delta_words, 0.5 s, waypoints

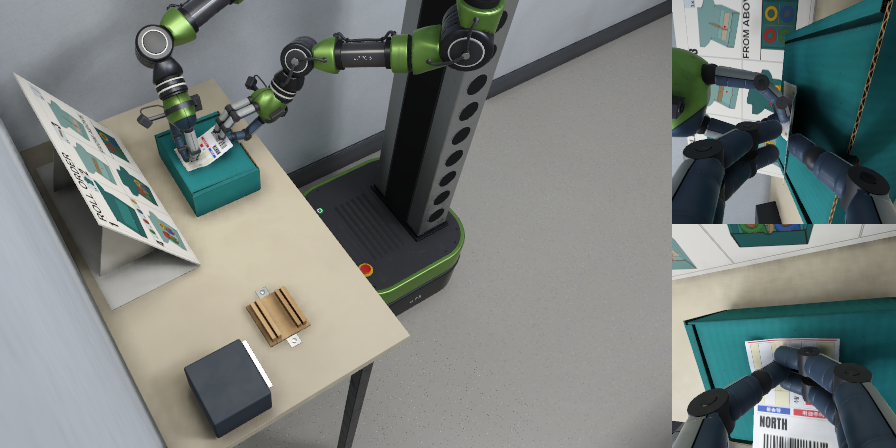R -251 1066 916, 11 98 -19, -51 22 83, 0, tips 0 -3 143, 12 1 144, -12 2 144. L -183 1047 962, -80 31 -51, 26 95 17, 4, tips 0 11 145, 12 -10 146, -12 -11 146. Base. Camera 1152, 5 82 57, 100 -6 0

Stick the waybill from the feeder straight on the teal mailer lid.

R right 2 down 12 away 3 tipaway 1 open 1t500522487i500485492m500486493 L right 0 tipaway 0 open 10t500507501i500496501m500497501 B500499500
